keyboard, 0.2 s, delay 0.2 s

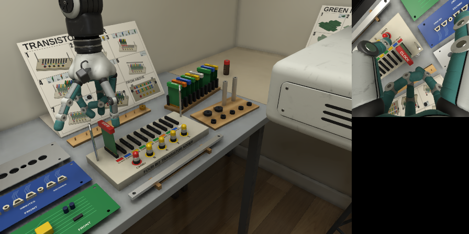R -201 307 563, 0 99 -11, -69 8 72, 61, tips 0 -74 146, 111 -36 130, 12 17 147, -12 17 147, 16 5 117. Base. Camera 441, -2 50 86, 100 4 0

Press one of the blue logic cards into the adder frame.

> d24 r11 w37 q1 x1
